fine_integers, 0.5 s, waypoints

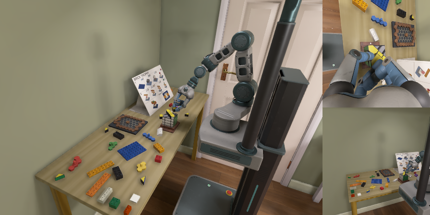R 368 -63 142, 38 39 -84, 71 -70 0, 21, tips 0 -21 158, -23 0 97, 0 20 157, 14 0 131. Base. Camera 29 944 701, 35 -81 -47, -91 -42 4
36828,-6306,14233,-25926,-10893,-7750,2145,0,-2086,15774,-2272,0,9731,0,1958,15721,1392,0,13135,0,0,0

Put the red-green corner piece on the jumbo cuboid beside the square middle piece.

37049,-7806,11526,-26030,-10789,-7649,685,0,-1748,15650,-2337,0,9844,0,1420,15503,1664,0,12881,8,0,-2
